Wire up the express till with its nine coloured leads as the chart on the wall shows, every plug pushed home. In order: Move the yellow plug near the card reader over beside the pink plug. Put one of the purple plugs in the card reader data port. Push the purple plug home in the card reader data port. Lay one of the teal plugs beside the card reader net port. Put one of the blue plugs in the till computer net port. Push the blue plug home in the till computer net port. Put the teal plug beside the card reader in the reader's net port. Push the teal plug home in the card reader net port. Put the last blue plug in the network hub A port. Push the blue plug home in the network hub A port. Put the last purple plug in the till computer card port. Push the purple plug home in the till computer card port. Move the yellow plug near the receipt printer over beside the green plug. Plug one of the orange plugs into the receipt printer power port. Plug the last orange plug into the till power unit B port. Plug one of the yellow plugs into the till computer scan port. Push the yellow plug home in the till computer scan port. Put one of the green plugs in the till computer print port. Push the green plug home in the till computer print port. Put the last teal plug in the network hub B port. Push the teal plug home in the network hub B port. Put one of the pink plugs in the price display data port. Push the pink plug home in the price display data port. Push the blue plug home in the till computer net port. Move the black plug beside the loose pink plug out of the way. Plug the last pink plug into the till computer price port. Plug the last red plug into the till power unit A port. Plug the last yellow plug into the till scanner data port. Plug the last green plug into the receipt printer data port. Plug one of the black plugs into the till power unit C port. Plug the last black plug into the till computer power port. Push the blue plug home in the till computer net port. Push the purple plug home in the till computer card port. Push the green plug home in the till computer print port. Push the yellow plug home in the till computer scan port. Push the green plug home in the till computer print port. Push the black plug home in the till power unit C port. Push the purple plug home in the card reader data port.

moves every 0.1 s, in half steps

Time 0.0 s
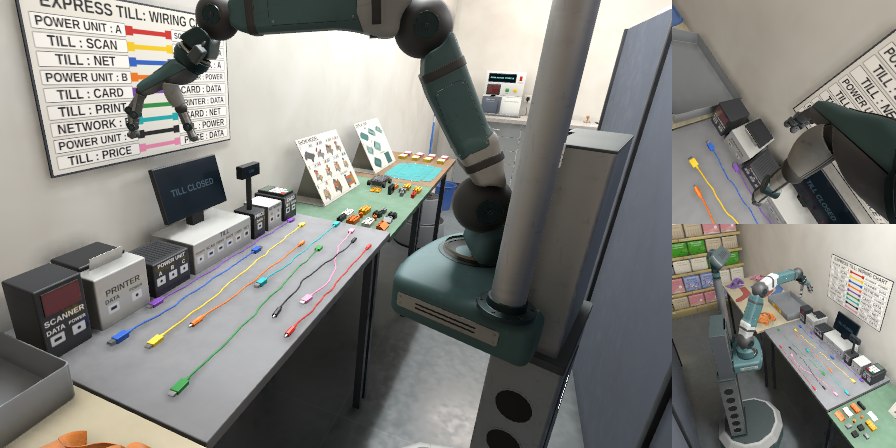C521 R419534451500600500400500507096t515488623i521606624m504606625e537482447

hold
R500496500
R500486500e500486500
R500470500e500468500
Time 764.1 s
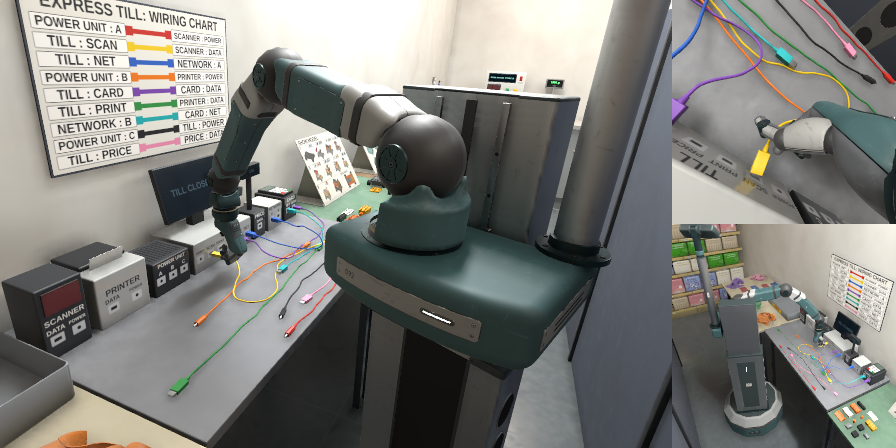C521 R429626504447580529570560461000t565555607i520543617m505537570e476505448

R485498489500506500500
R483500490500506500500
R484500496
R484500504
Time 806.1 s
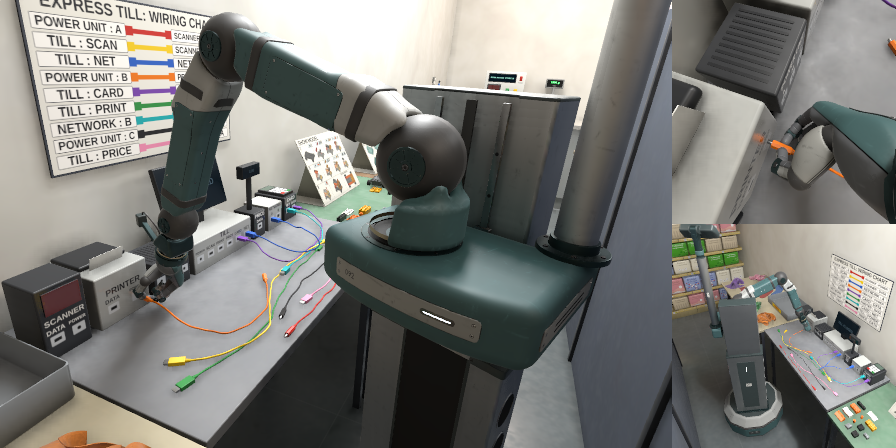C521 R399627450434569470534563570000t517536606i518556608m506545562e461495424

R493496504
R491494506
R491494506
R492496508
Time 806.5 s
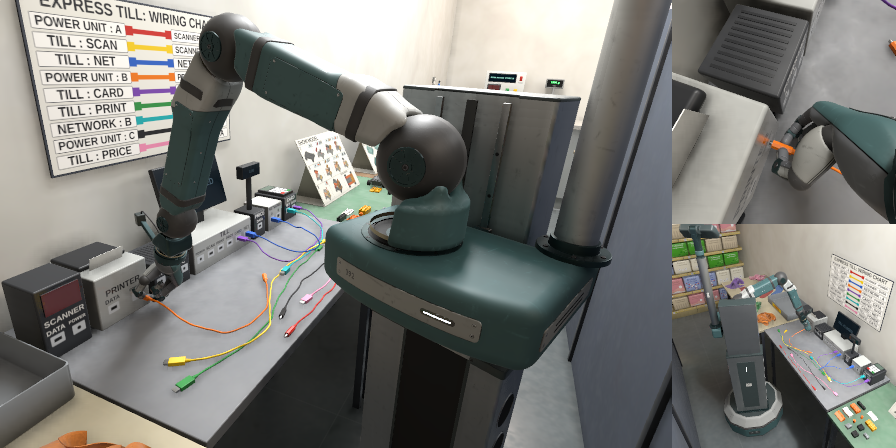C521 R399627451434569470534563570000t516537606i518557608m506545562e461495424

R490496509
R489496507
R487498505
R489496505
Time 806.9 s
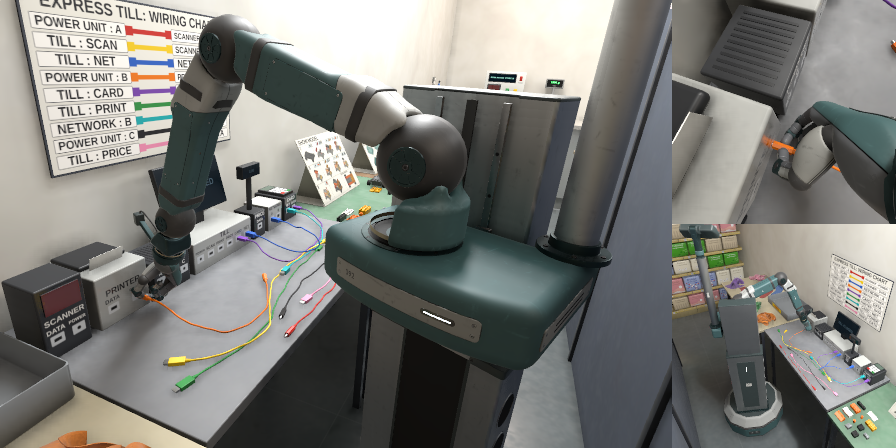C521 R398627451434569470534563570000t516537606i518557608m506545562e461496424

R489494505
R489496505
R489494507
hold
hold
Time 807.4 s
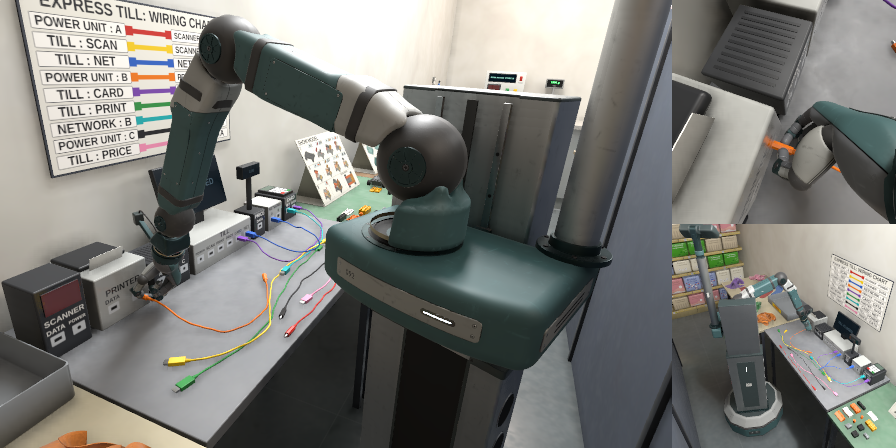C521 R397627451434569470535563570000t516537606i518557608m506545562e460496424

R495498503
R500498500
R502498500
hold
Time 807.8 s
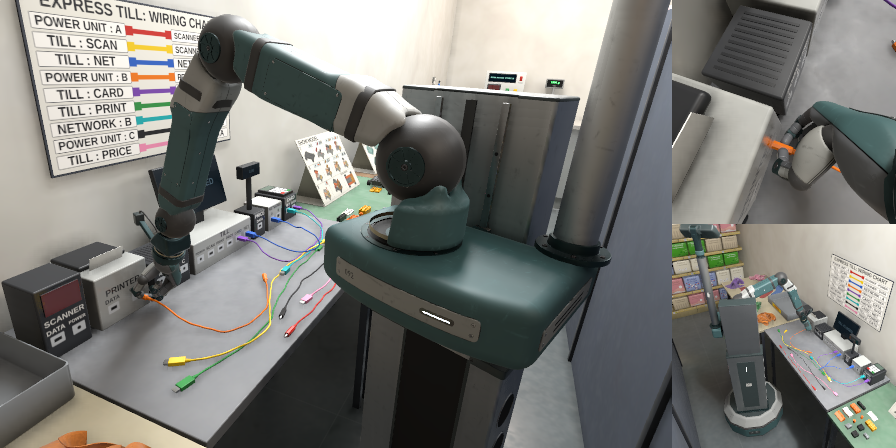C521 R397627451434569470534563570000t516537606i518556608m506545562e461495424

hold
Rt504515492i504484489
Rt499500500i500499500
Rt500498500i500502500
Rt499495500i499504500
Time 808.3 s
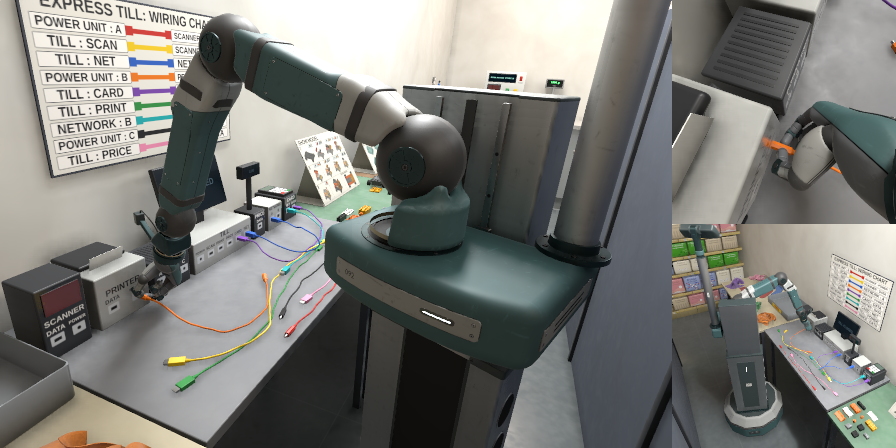C521 R398626451434569470534563570001t516535607i518558609m506545562e461495424

R500502500t500493501i499507499m500499503
Rt501493500i499507499m500499507
Rt502498499i500504499m500498507
Rt501500499m500499507
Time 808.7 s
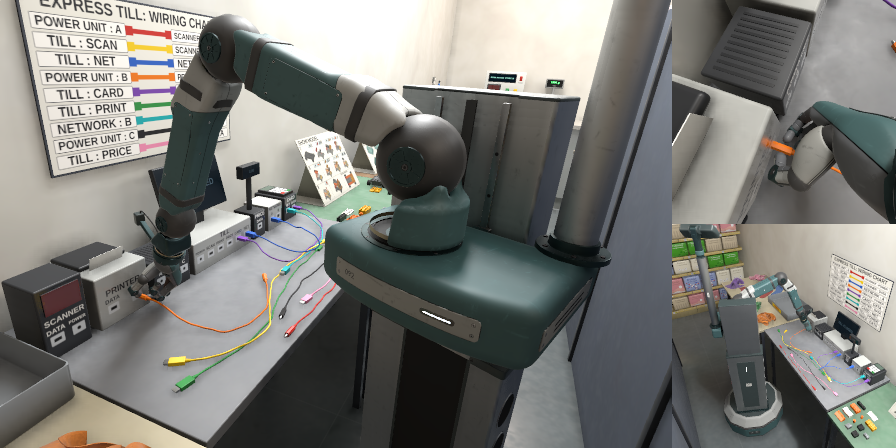C521 R398627451434569470534563570011t517529607i517565608m506543568e461495424

Ri500499500m500500505
Rt500501500m500501504
hold
hold
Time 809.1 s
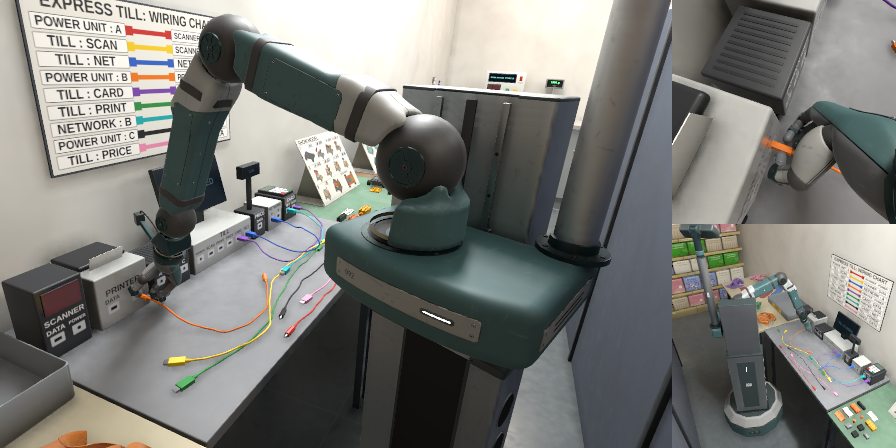C521 R398627451434569470534563570009t517530606i518564608m506544574e461495424

hold
Rm500500501
R507494502
R520484505
R532472504502500500500
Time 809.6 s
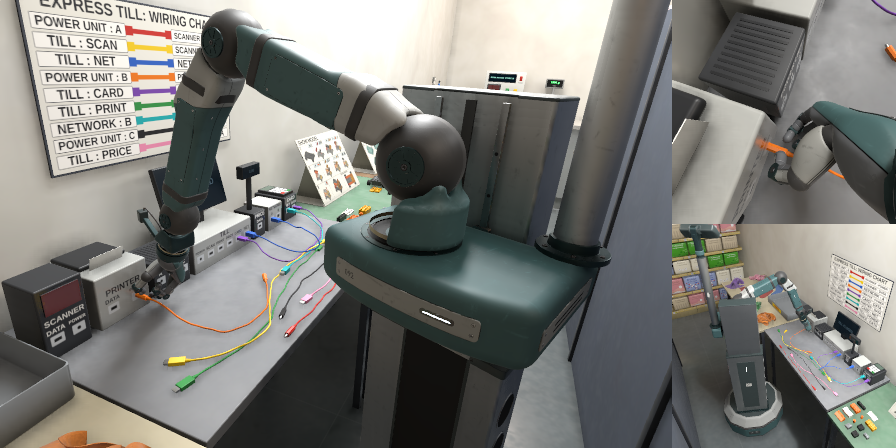C521 R401624452434569471534563570009t517531606i518564608m507544574e462494425

R539462499
R542460494501500498500
R542462485
R541468475499498496500
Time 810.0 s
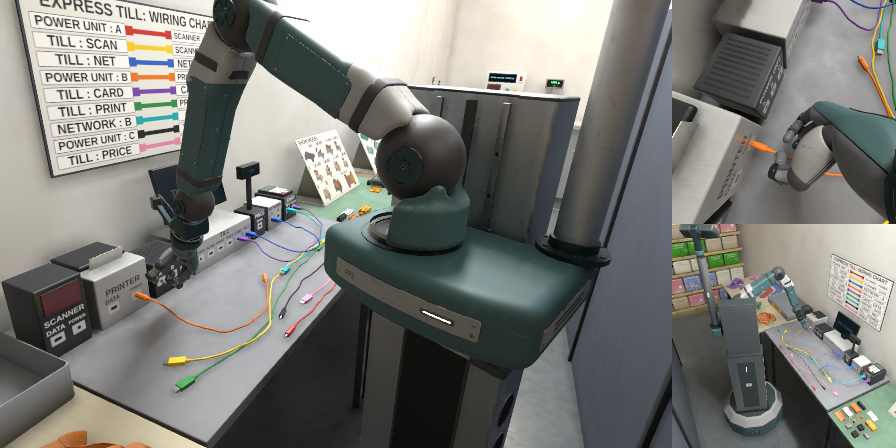C521 R409616450435570471535562570009t517530606i518564608m507544574e467484424

R541478467496496493500
R546486453496494491500
R554490437493492487500
R564494426492492485500
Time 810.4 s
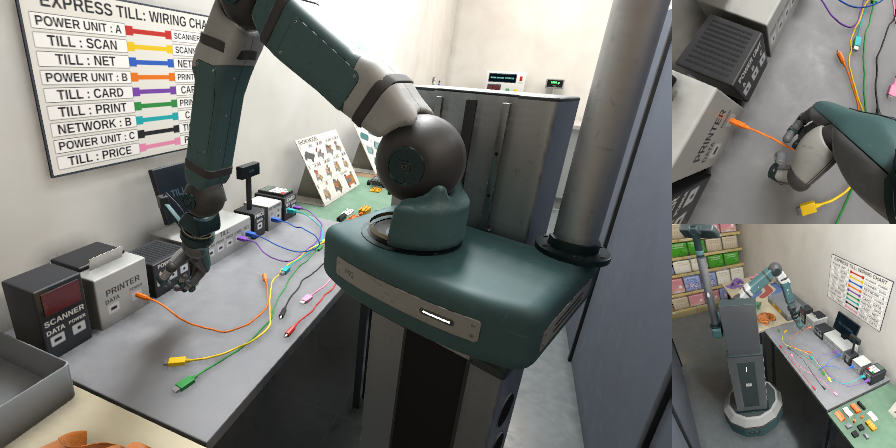C521 R419613441440573466536562570009t517530606i518564608m507544574e470476420

R567496421492492484500
R566498419492490484500
R566500418491490482500
R566504418491490482500
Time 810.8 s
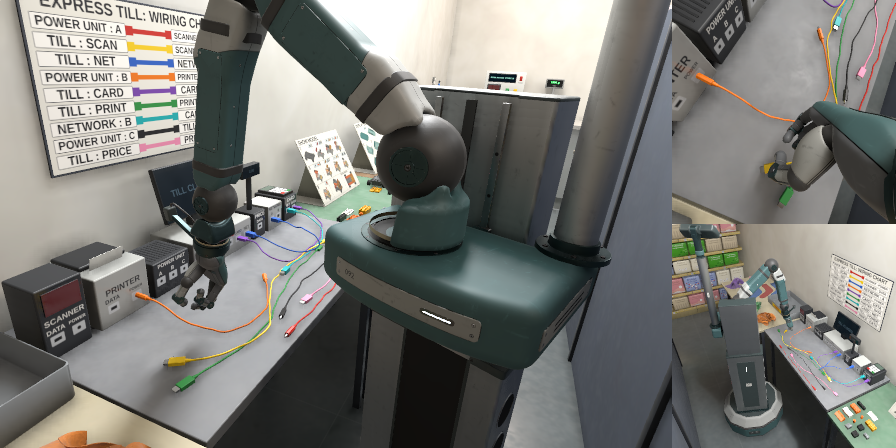C521 R436613421453577457539562568009t517530606i518564608m507544574e472470413

R565508422492490484500
R562514427492492485500
R555522433494492485500
R548524443495494487500
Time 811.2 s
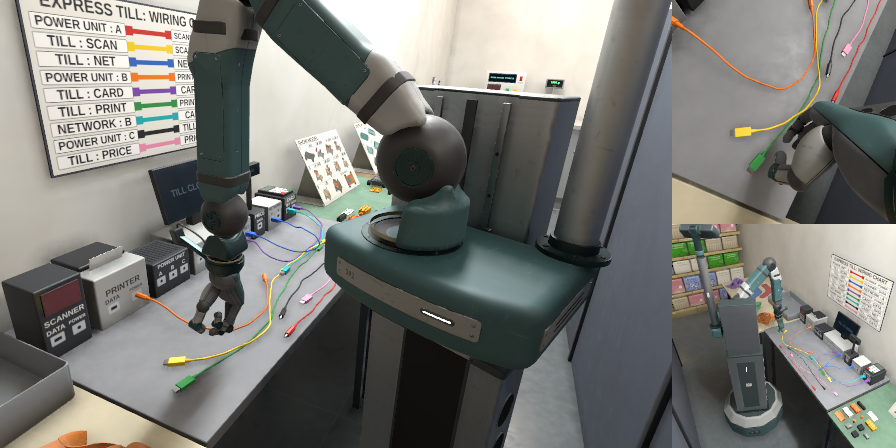C521 R449617406464579451542561568009t517530606i518564608m507544574e470470407

R535522458498496490500
R520514474499496494500
R510506489
hold
